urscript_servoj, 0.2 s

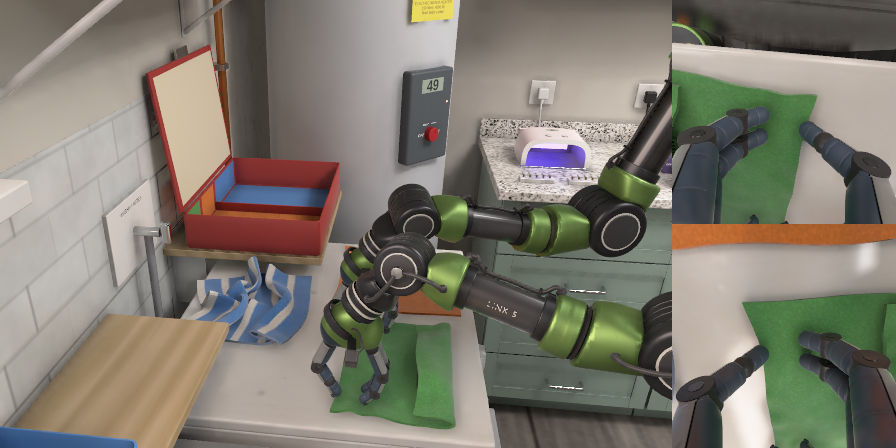R joints -17 16 86 -12 -64 -161, 615 -81 23, 0 1 -100, -100 0 0, 27, tips 0 -23 145, 12 22 146, -12 21 146. L joints -16 17 85 -11 -63 -163, 622 87 23, -1 0 -100, 100 0 -1, 28, tips 0 23 146, 12 -22 146, -12 -22 146. Torso joints 670. Base. Camera 561 791 628, 11 -90 -42, -99 -13 1
servoj([-0.2922, 0.2754, 1.5092, -0.2068, -1.1111, -2.8159]) # right
rq_move(200) # right
set_thumb([0.000, -0.023, 0.145]) # right
set_index([0.012, 0.022, 0.146]) # right
set_middle([-0.012, 0.021, 0.146]) # right
servoj([-0.2757, 0.2948, 1.4832, -0.1933, -1.1079, -2.8396]) # left
rq_move(199) # left
set_thumb([0.000, 0.023, 0.146]) # left
set_index([0.012, -0.022, 0.146]) # left
set_middle([-0.012, -0.022, 0.146]) # left
set_torso([0.670])
set_base([0.000, 0.000, 0.0000])

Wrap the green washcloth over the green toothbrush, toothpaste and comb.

servoj([-0.2920, 0.2744, 1.5049, -0.2077, -1.1050, -2.8145]) # right
set_thumb([0.000, -0.022, 0.145]) # right
set_index([0.012, 0.021, 0.146]) # right
servoj([-0.2768, 0.2934, 1.4795, -0.1950, -1.1020, -2.8370]) # left
rq_move(200) # left
set_thumb([0.000, 0.022, 0.145]) # left
set_index([0.012, -0.021, 0.146]) # left
set_base([0.000, 0.000, 0.0004])
